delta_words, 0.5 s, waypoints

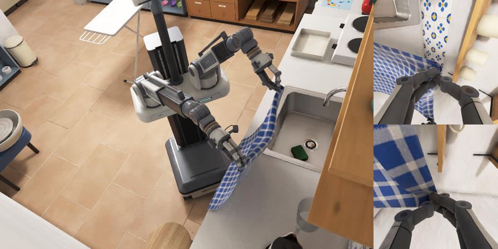R 30 903 509, 53 17 -83, 18 -98 -9, 0, tips 0 1 141, 12 -3 144, -12 2 146. L 214 901 848, 47 56 -68, 53 -80 -29, 0, tips 0 5 144, 12 -4 147, -12 -3 147. Camera 2336, -14 78 61, 98 17 0

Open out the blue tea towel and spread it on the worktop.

R right 0t500519487i500484490m500479487 L right 1t500474483i500523487m500524486
